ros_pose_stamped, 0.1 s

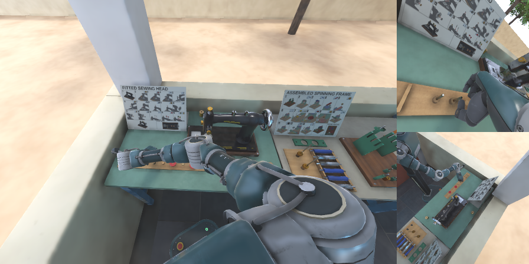R 553 38 64, 0 0 -100, 61 -79 0, 10, tips 18 29 106, 18 65 108, 6 43 74, -10 40 66, -22 39 60. Base. Head -27 53. Camera 120 -35 792, 53 -27 -80, -46 -89 0
pose: {position: {x: 0.5534, y: 0.0381, z: 0.0644}, orientation: {x: 0.946, y: 0.324, z: -0.002, w: 0.000}}
gripper: {position: 0.0099}
thumb: {thumb_x: 0.0176, thumb_y: 0.0293, thumb_z: 0.1061}
index: {index_x: 0.0178, index_y: 0.0648, index_z: 0.1075}
middle: {middle_x: 0.0060, middle_y: 0.0435, middle_z: 0.0744}
ring: {ring_x: -0.0099, ring_y: 0.0401, ring_z: 0.0662}
little: {little_x: -0.0216, little_y: 0.0391, little_z: 0.0598}
base: {forward: 0.0000, left: 0.0000, turn_left: 0.000}
head: {pan: -0.475, tilt: 0.926}

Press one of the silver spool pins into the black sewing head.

pose: {position: {x: 0.5526, y: 0.0384, z: 0.0429}, orientation: {x: 0.946, y: 0.324, z: -0.003, w: 0.001}}
gripper: {position: 0.0101}
thumb: {thumb_x: 0.0176, thumb_y: 0.0294, thumb_z: 0.1059}
index: {index_x: 0.0179, index_y: 0.0647, index_z: 0.1076}
middle: {middle_x: 0.0064, middle_y: 0.0435, middle_z: 0.0742}
ring: {ring_x: -0.0099, ring_y: 0.0406, ring_z: 0.0662}
little: {little_x: -0.0214, little_y: 0.0391, little_z: 0.0597}
